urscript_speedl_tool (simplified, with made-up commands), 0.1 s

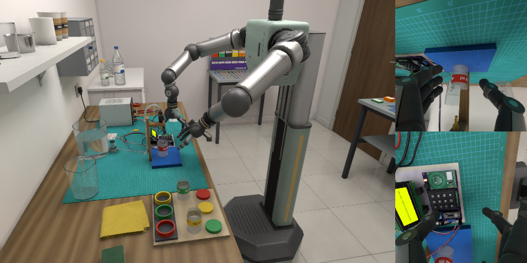R -133 639 1364, 0 100 0, 99 0 14, 80, tips 0 -49 145, 23 102 130, 0 48 147, -23 103 129. L -76 615 1177, -71 70 6, -8 1 -100, 69, tips 0 44 145, 23 -42 146, 0 -43 147, -23 -43 146. Base. Camera 710, 0 42 91, 100 -1 0

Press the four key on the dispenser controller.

right: speedl(in_tool([0.000, 0.000, 0.000, 0.00, 0.00, 0.00]), a=5)
right: rq_move(93)
right: set_thumb([0.000, 0.000, 0.000])
right: set_index([0.000, 0.000, 0.000])
right: set_middle([0.000, 0.000, 0.000])
right: set_ring([0.000, 0.000, 0.000])
left: speedl(in_tool([0.000, 0.000, 0.000, 0.00, 0.00, 0.00]), a=5)
left: rq_move(115)
left: set_thumb([0.000, 0.000, 0.000])
left: set_index([0.000, 0.000, 0.000])
left: set_middle([0.000, 0.000, 0.000])
left: set_ring([0.000, 0.000, 0.000])
set_base([0.000, 0.000, 0.00])
